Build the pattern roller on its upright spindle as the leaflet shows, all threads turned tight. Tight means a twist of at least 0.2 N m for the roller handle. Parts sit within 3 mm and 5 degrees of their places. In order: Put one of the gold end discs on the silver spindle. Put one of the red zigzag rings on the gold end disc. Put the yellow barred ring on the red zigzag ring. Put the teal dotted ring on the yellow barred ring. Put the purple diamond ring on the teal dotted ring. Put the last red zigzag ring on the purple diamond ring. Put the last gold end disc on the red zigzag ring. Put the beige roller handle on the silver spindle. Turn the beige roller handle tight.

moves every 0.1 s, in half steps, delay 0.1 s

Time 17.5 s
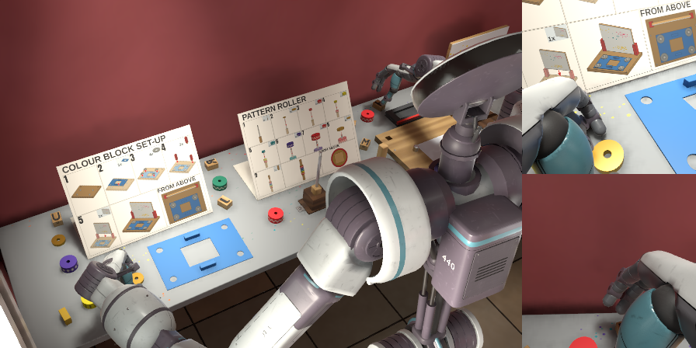C544 R625836708458591494485500599068t522514653i534602654m509602655e693757584 L417861512539591517540500408034t523479639i523404641m509446593e488807403

Lt501495494i501505494
Li501504496
Lt500498499i500504499
Lt500498500i501505500
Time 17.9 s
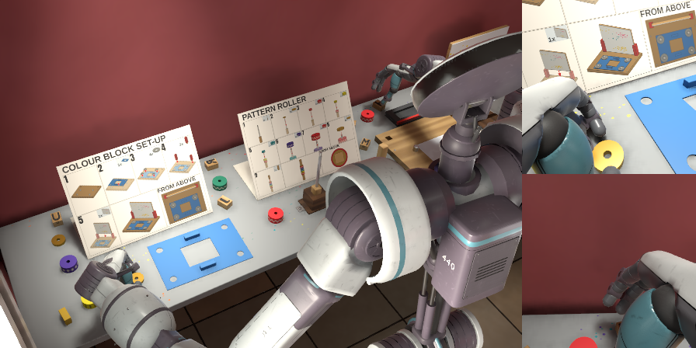C544 R625836708458591494485500599068t522514653i534602654m509602655e693757584 L417861512539591517540501408026t524474633i525409635m509446593e488807403

Li501505500
Lt500497500i500505500
Lt500496500i500505500
Lt500496500i500505500
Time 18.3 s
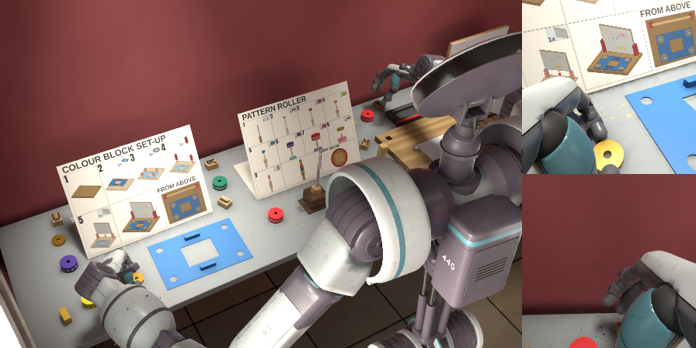C544 R625836708458591494485500599068t522514653i534602654m509602655e693757584 L417861512539591517540501408021t524472633i525416635m509446593e488807403

Lt500501500i500501500
L500502500t500498499i500503499m500500498
Lt501494498i501506497m500501496
L500502500t500492498i501507497
Lm500500496
Lt500492497i502509497m500500496
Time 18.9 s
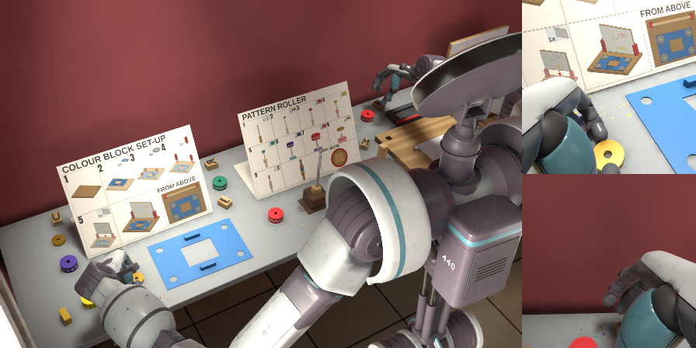C544 R625836708458591494485500599068t522514653i534602654m509602655e693757584 L417861512539591517540501408019t525471634i525416635m509447590e488807403

Lm500500496
Lm500500496
hold
Lm500500496
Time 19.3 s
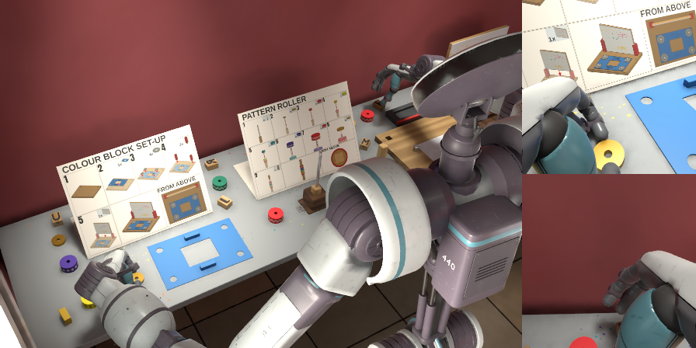C544 R625836708458591494485500599068t522514653i534602654m509602655e693757584 L417861512539591517540500408019t525470634i526416636m509446585e488807403

hold
Lm500499497
R498498501 L501492502
R494494500 L501474502
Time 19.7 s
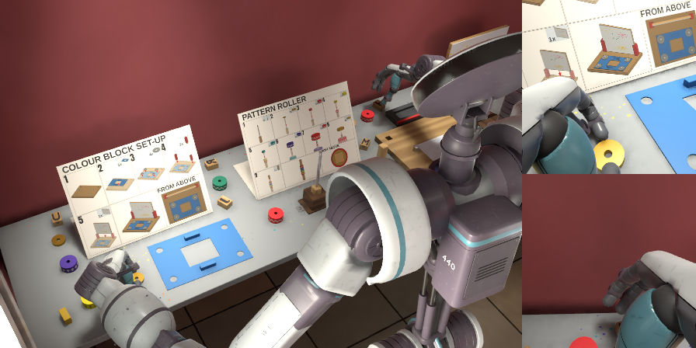C544 R625836708458591494485500599068t522514653i534602654m509602655e693757584 L417861512539591517540501408019t525470634i526416636m509446581e488807403

R494494500 L503450503m500499499
L513430506
L534426521500504500500
L561432539500508500500
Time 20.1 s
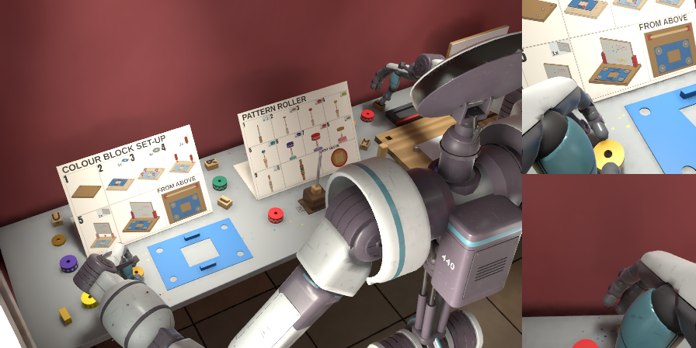C544 R624835708458591494485500599068t522514653i534602654m509602655e693757584 L418852513538591517540501408020t524470634i526416636m509445579e487805401

L587444554500510500500
L603454566500512500500
L608458570500514500500
L610458570499514498500
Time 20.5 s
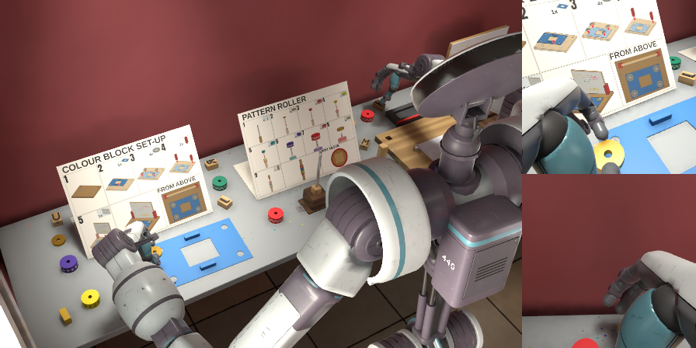C544 R624835708458591494485500599068t522514653i534602654m509602655e693757584 L431841521539591515535501406020t524470634i526416636m509444579e487805400

L610458570501512497500e507518534
L611458572501512497500e507520542
L611460572501514497500e504518547
L611456572502514499500e500514552
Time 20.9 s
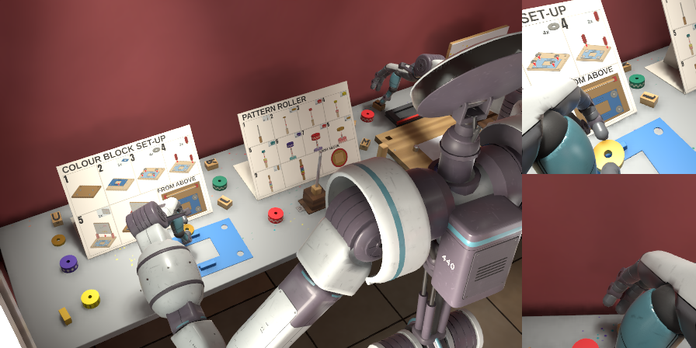C544 R624835708458591494485500599068t522514653i534602654m509602655e694757584 L457832537540591511525500403020t524470634i526416636m509444579e488808407

L610460570502514499500e500514559
L610462570500514500500e502516566
L611458572499514498500
L611456572501514497500
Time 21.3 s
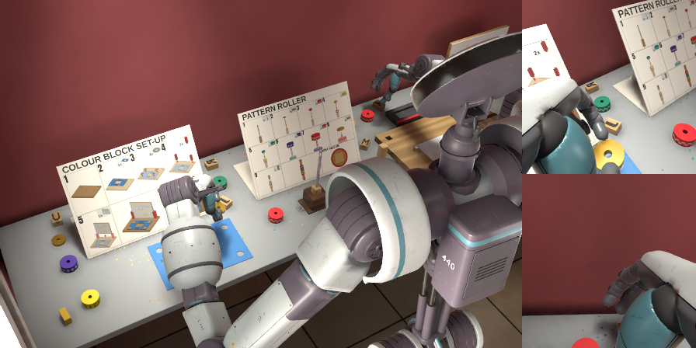C544 R624836708458591494485500599068t522514653i534602654m509602655e693757584 L477825550541591507517500401020t524470634i526416636m509444579e488811419

L612460569502514499500
L612460569502514499500e516516591
L610456570500512500500e521514598
L611458572499512498500e524510602
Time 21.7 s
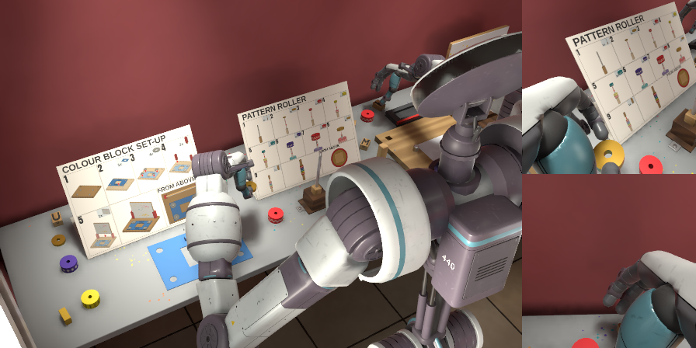C544 R624835708458591494485500599068t522514653i534602654m509602655e693757584 L503815566541591503506500400020t524470634i526416636m509444579e489814436

L611458572502512499500e526506603
R500500500 L612460569502512499500e533504603
L609460566500512500500e537500602
L605458565500512500500
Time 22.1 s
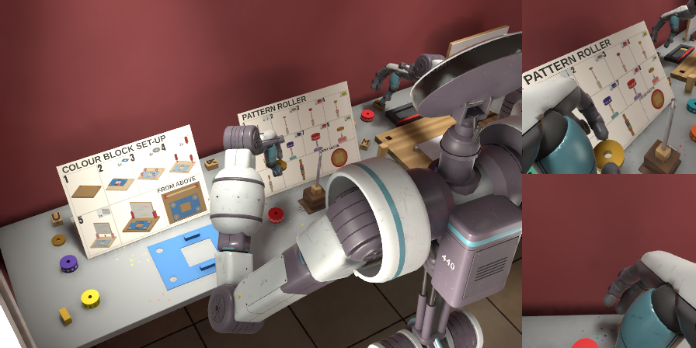C544 R624835708458591494485500599068t522514653i534602654m509602655e694757584 L523808579541591499498500400020t524470634i526416636m509444579e494815458

L587466554502510499500
L563480539502508499500
L536488520
L513492508
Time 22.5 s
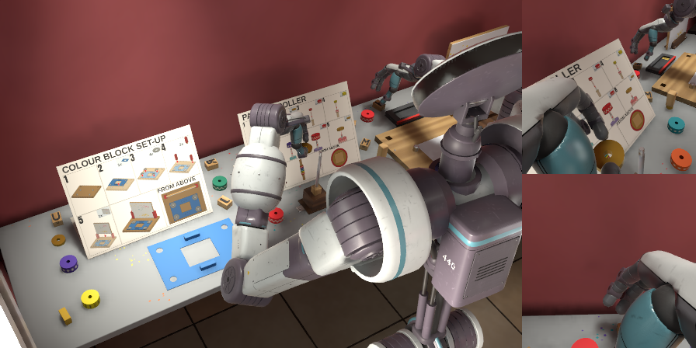C544 R624836708458591494485500599068t522514653i534602654m509602655e693757584 L544801592541591496490500401020t524470634i526416636m509444579e500814475

hold
hold
hold
hold
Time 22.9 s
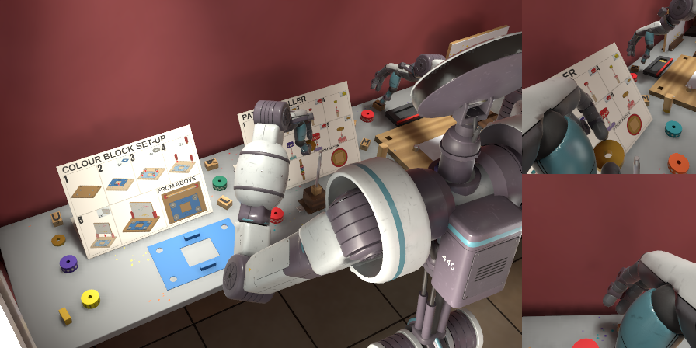C544 R624835708458591494485500599068t522514653i534602654m509602655e693757584 L545800593541591496489500401020t524470634i526416636m509444579e501813477

hold
R502502499 L500500500
R502502499
R502502499
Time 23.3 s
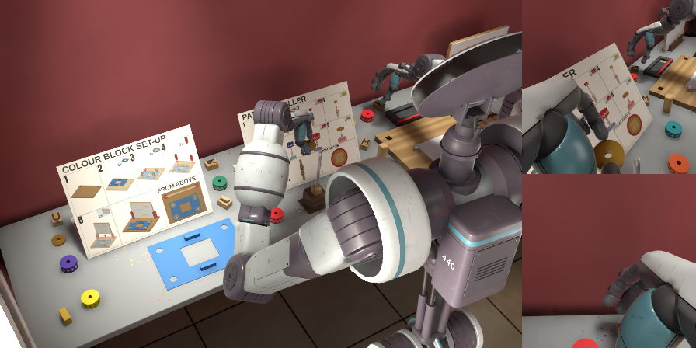C544 R624835708458591494485500599068t522514653i534602654m509602655e693757584 L545800593541591496489501401020t524470634i526416636m509444579e501813477

hold
L500500500
L502500499
L504502499
L508502498
L510500497
L510500497
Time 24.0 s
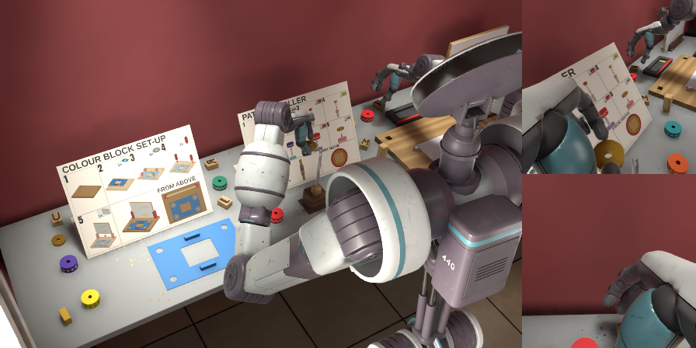C544 R624836708458591494485500599068t522514653i534602654m509602655e693757584 L546800593541591496489501401020t524470634i526416636m509444579e501814476

L510500497
L511502496
L511500496
L511502496
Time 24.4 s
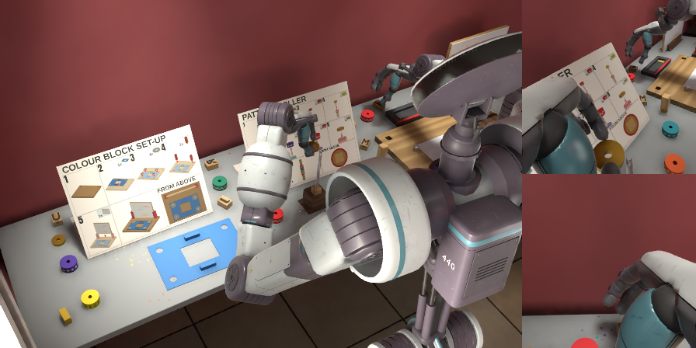C544 R624836708458591494485500599068t522514653i534602654m509602655e693757584 L548800593541591496489501401020t524470634i526416636m509444579e502814476

L511502496
L511502496
L511502496
L510502497
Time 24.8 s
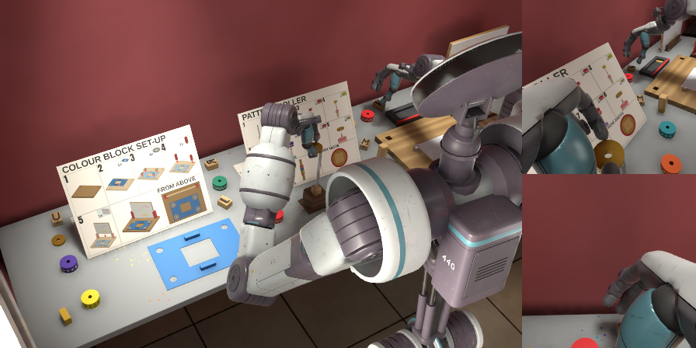C544 R624836708458591494485500599068t522514653i534602654m509602655e693757584 L551801592541591496489501401020t524470634i526416636m509444579e503815476

L510502497
L510502497
L511502496
L510504497
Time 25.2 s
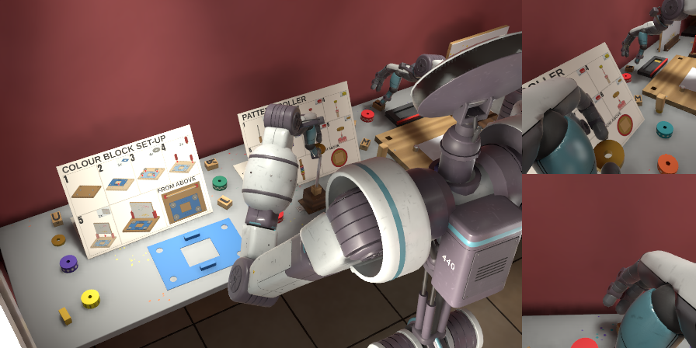C544 R624835708458591494485500599068t522514653i534602654m509602655e693757584 L553801591541591496489501401020t524470634i526416636m509444579e504815476

L508506498
L504508499
L502510499
L500510500
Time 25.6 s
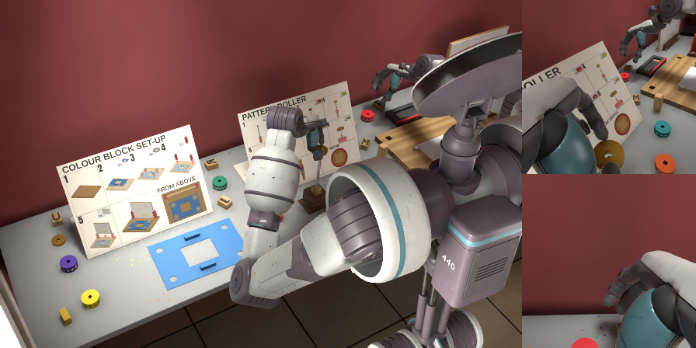C544 R624836708458591494485500599068t522514653i534602654m509602655e693757584 L554803591541591496489501401020t524470634i526416636m509444579e505816475

L500512500
L498512501
L500512500
L500510500
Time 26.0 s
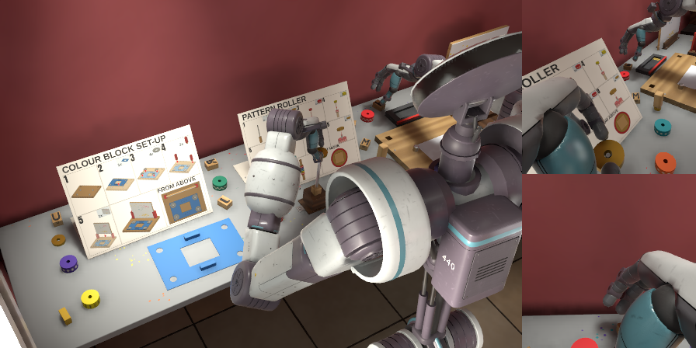C544 R624835708458591494485500599068t522514653i534602654m509602655e693757584 L554805591541591496489501401020t524470634i526416636m509444579e506817474

L500510500
L500510500
hold
L500502500
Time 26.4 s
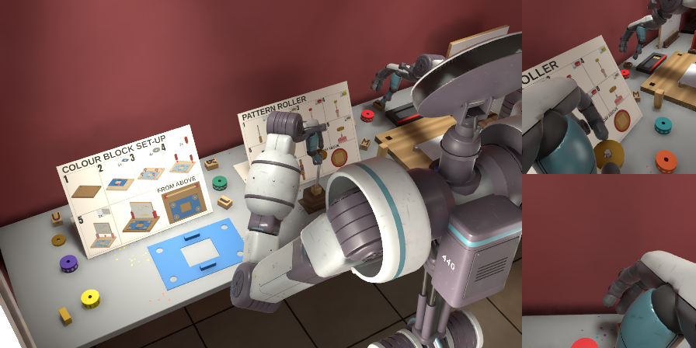C544 R624835708458591494485500599068t522514653i534602654m509602655e693757584 L554807591541591496489501401020t524470634i526416636m509444579e506817473

hold
hold
L500510500
L500524500
L499546498
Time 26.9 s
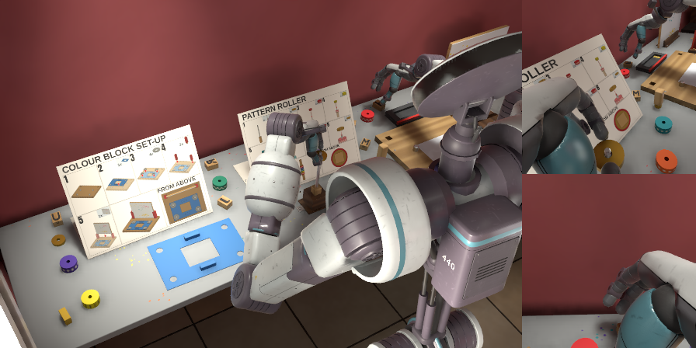C544 R624835708458591494485500599068t522514653i534602654m509602655e693757584 L554809591541591496489501401020t524470634i526416636m509444579e506817472

L498562501
L500572500e517518467
L500576500
L500576500
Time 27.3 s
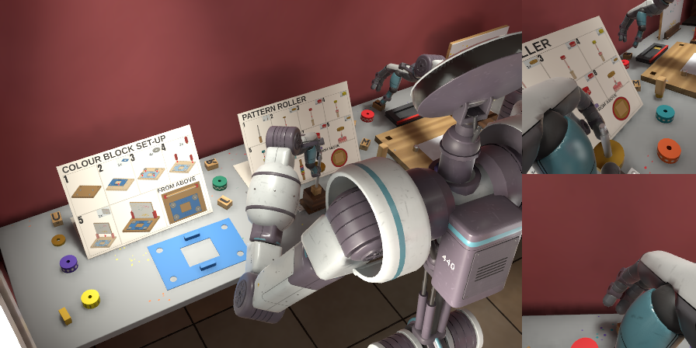C544 R624836708458591494485500599068t522514653i534602654m509602655e693757584 L554822591541591496489500401020t524470634i526416636m509444579e508820467

L499576498500500500500
L499564498
L499552498
L498536501
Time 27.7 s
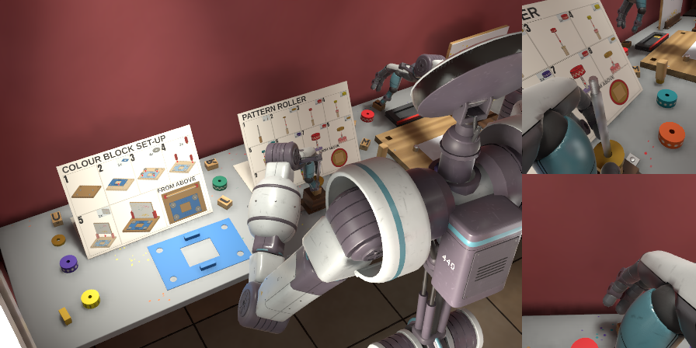C544 R624835708458591494485500599068t522514653i534602654m509602655e694757584 L554835591542591495489500401020t524470634i526416636m509444579e511823461

L500526500t501495498i501508497
L500514500t500498499i500503499
Lt500501500i500499500
hold
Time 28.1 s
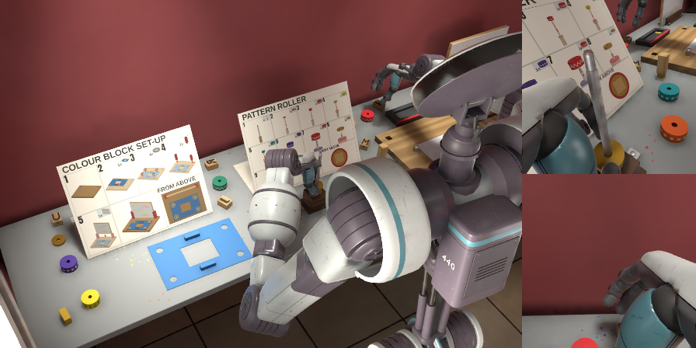C544 R624835708458591494485500599068t522514653i534602654m509602655e694757584 L554841591542591496489500401020t525470634i526416636m509444579e511823460

Lt500502500i500498500
Lt499503500i499496500m500501504
Lt500506500i499493499m500501508
Lt497508506i498491503m500502509
Lt498505504i498493504m500500508
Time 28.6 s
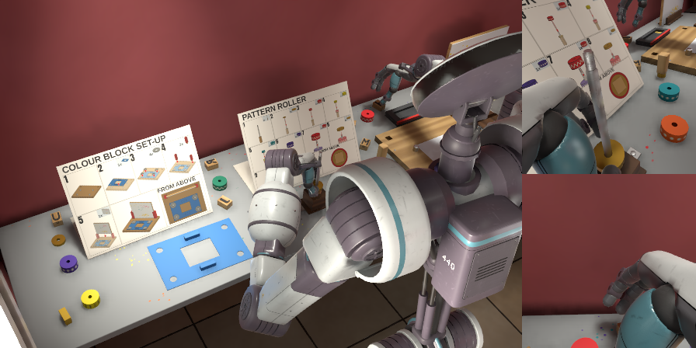C544 R624836708458591494485500599068t522514653i534602654m509602655e693757584 L554841591542591496489500401026t524474634i525411636m509446583e511823460

Lt499502503m500500506
Lt499500500
hold
Lt501500500i500501500
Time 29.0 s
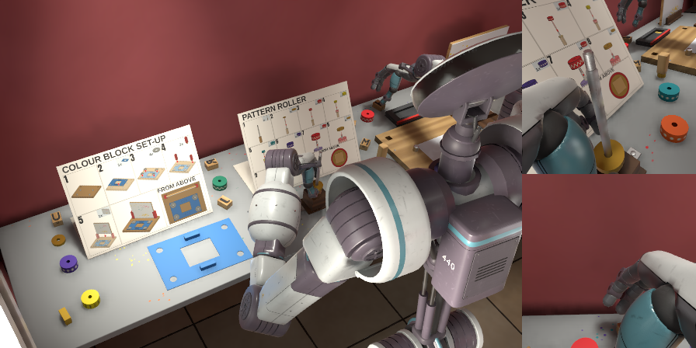C544 R624836708458591494485500599068t522514653i534602654m509602655e693757584 L554841591542591496489500401034t522479638i523404640m509446592e511823460

hold
hold
R498510501500496500500 L490492501
R496522501500490500500 L480482502
R490544501500482500500 L466470505
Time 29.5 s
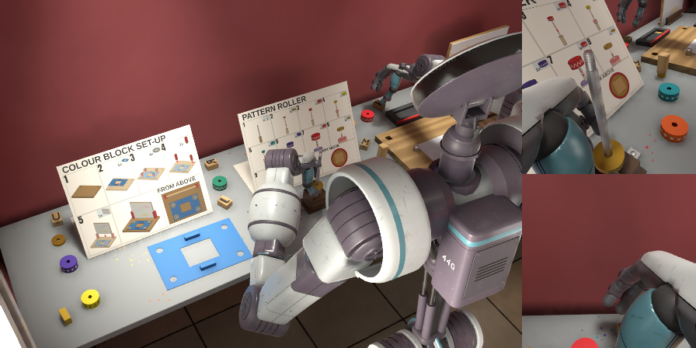C544 R624836708458591494485500599068t522514653i534602654m509602655e693757584 L554841591542591496489500401033t523479638i523405640m509446592e511823460

R485558500500476500500 L453464504
R480562498500480500500 L438460497500498500500
R480554496502488499500 L427462483500494500500
R481546493 L420470458500488500500e466492454
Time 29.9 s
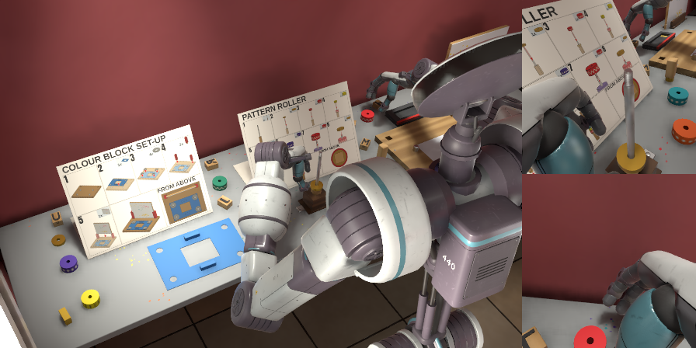C544 R621847708459590487471500596068t522514653i534602654m509602655e679764585 L545833591541591496490500401033t523479638i523405640m509446592e505820461

R482546491t500502500i500498500m500498500 L417480438499484498500e471496429
R485540492t500505500i500495500m500495500 L422488433499484498500e473496421
R486530496500500500500t500504500i500498500m500498500 L428490439500486500500e473492429
R491518499t500501500i500499500m500499500 L448494456498490501500
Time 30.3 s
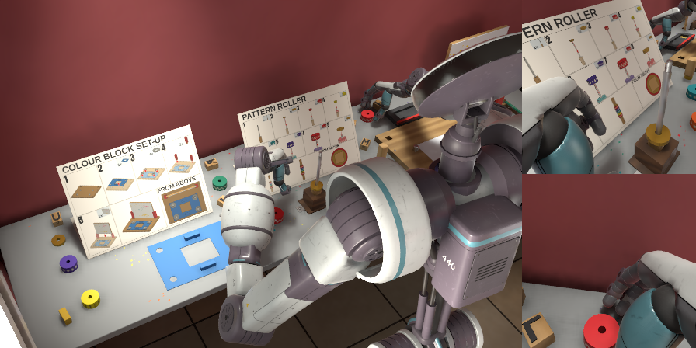C544 R618856706460591487469499595064t522516653i534600654m509600655e670768585 L528828581542591501500501400033t523479638i523405640m509446592e499819448

R496510501t500502500i500497500m500497500 L468498472498494501500
Rt500504500i500495500m500495500 L486498490
Ri500495500m500495500
Rt500504500i500495500m500495500
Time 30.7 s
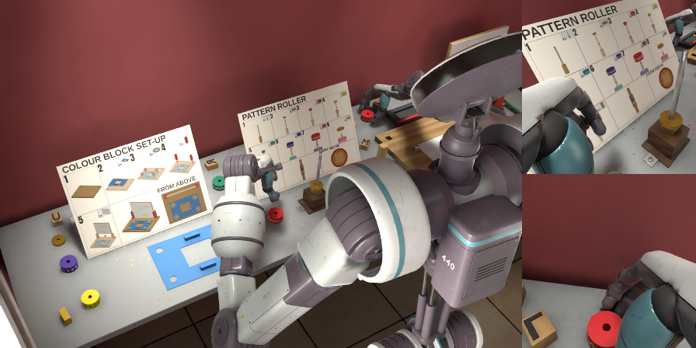C544 R617858706459590487469499595059t522518653i534597654m509598655e666768586 L520827574542591502505501400033t523479638i523405640m509446592e496818440

Rt499504500i500495500m500495500
Ri500495500m500495500
Rt500504500i500496500m500495500
Rt500499500i500501500m500495500
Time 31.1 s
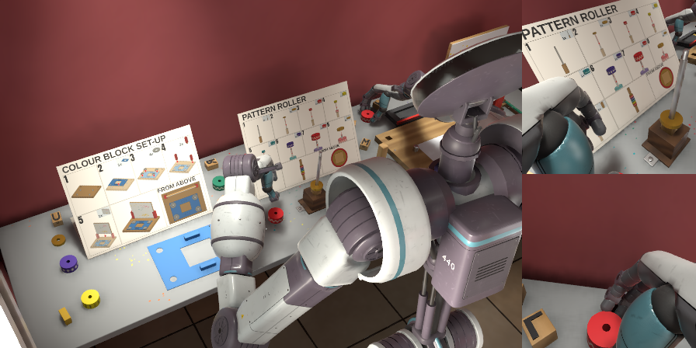C544 R617858706460591487469499595047t521523653i534590654m509590655e666768586 L520828574542591502505500400033t523479638i523405640m509446592e496818440

Ri500501500m500499500
Rt500507499i500497500m500498499
Rt501515498i499493499m500495498
Rt501519496i499491498m500492497
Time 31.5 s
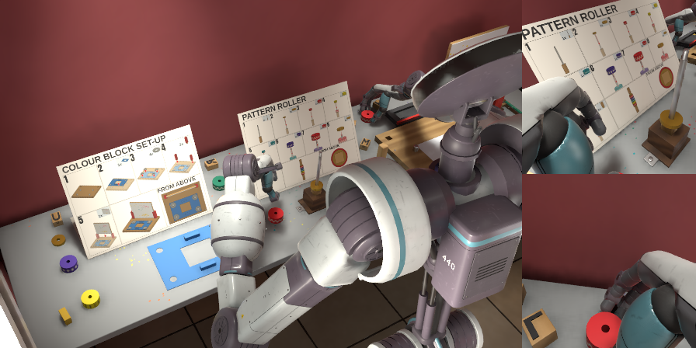C544 R617858706460591487469499595045t521523653i534590655m509588655e666768586 L520828574542591502505500400033t523479638i523405640m509446592e496818440

Rt501517497
Rt501517497i499490498m500491497
hold
R500488500m500491498
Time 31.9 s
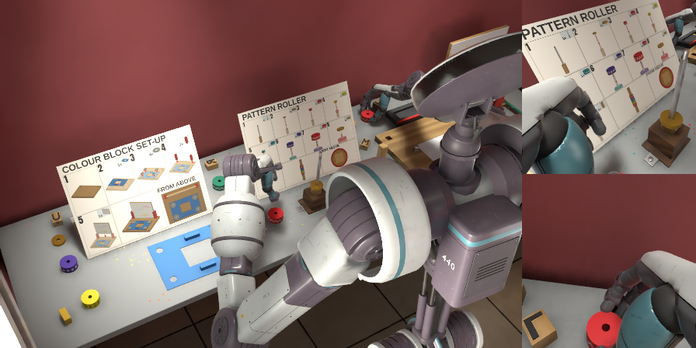C544 R617858706460591487469499595041t521526653i534589654m509587654e666768586 L520828574542591502505500400033t523479638i523405640m509446592e496818440

R500472500
R501448496
R502426487500498500500e592470494
R501420464500494500500
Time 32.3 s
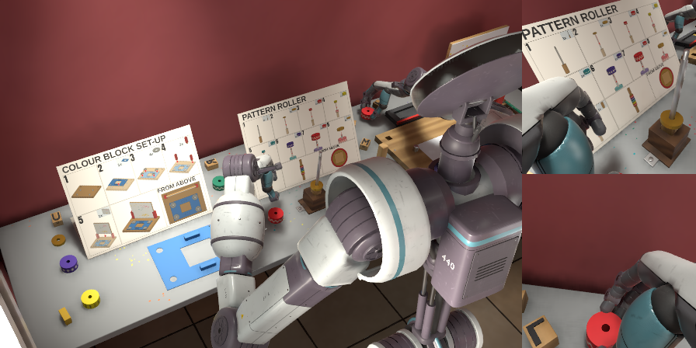C544 R616853706460591487469499595041t521526653i534588654m509586654e673767585 L520828574542591502505500400033t523479638i523405640m509446592e496818440

R496426434498490501500
R493438406498488501500
R491440387499486503500
R488440378499482503500e613458458
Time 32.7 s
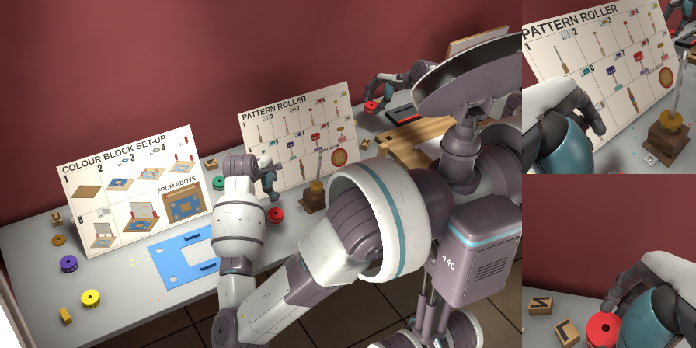C544 R616838694462591485464500593041t521526653i534588654m509586654e698760581 L520828574542591502505500400033t523479638i523405640m509446592e496818440

R479438374499480503500
R467436378498480501500
R455434384496480501500
R442434390496480501500
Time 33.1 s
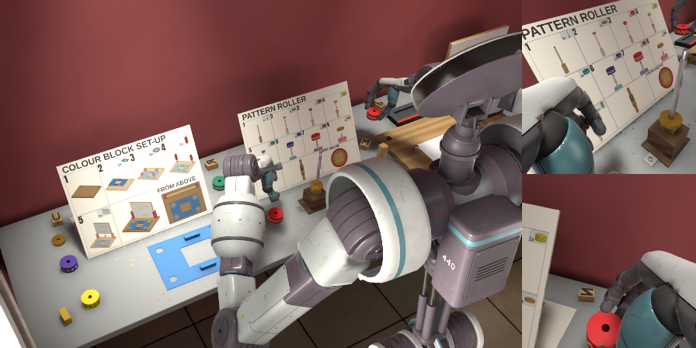C544 R613828672463591483454498589041t521526653i534588654m509586654e719751573 L521828574542591502505500400033t523479638i523405640m509446592e496818440

R431434396496478501500
R423432403498478501500e503478503
R416434407498478501500e491482511
R411438406498478501500e484488516
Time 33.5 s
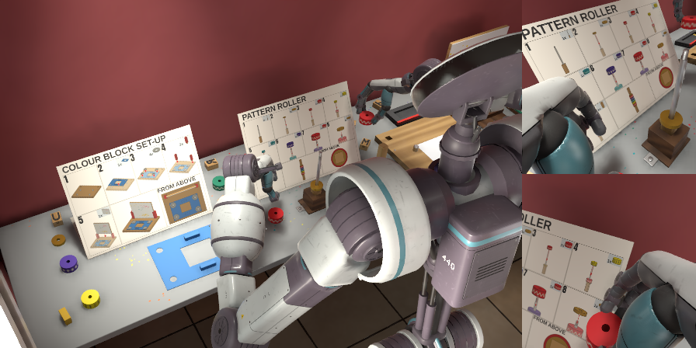C544 R599813646466591476441499581041t521526653i534588654m509586654e724747571 L520828574542591502505500400033t523479638i523405640m509446592e496818440

R410450403496478501500e477498520
R410456401498480501500e471502522
R409460399498482501500e466504524
R410468396498482501500e460508525
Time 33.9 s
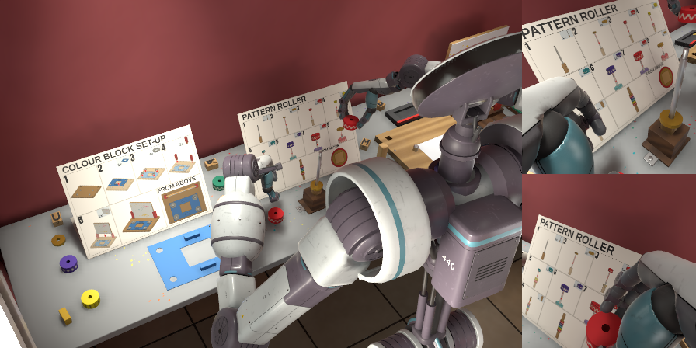C544 R582802626470591471430499572041t521526653i534588654m509586654e720745574 L520828574542591502505500400033t523479638i523405640m509446592e496818440

R413478400498482501500e455512525
R424480413500484500500
R443484434500488500500
R465494455498492501500
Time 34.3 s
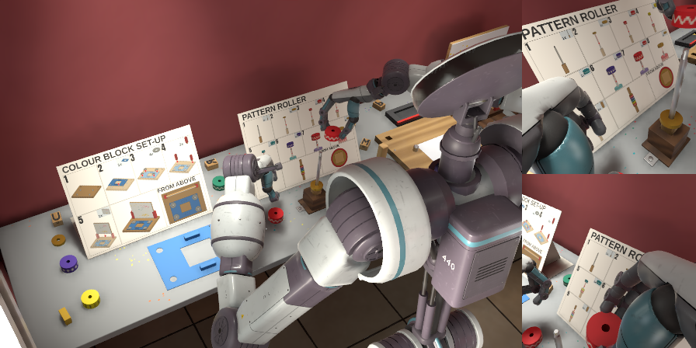C544 R564796606474591468422499563041t521526653i534588654m509586654e711747579 L520827574542591502505500400033t523479638i523405640m509446592e496818440

R484498478498496501500
hold
hold
hold
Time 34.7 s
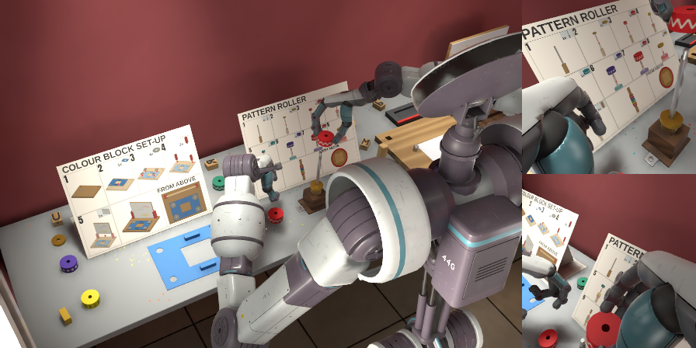C544 R560795600475591467420500560041t521526653i534588654m509586654e707748581 L520827574542591502505500400033t523479638i523405640m509446592e496818440

hold
R497502497
R496504493
R494504489
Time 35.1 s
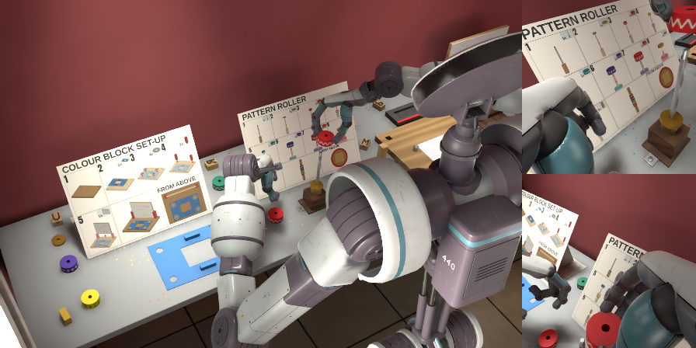C544 R560795600475591466420500560041t521526653i534588654m509586654e707748581 L520828574542591502505500400033t523479638i523405640m509446592e496818440

R497504490
R495504491
R495504491
R494504489
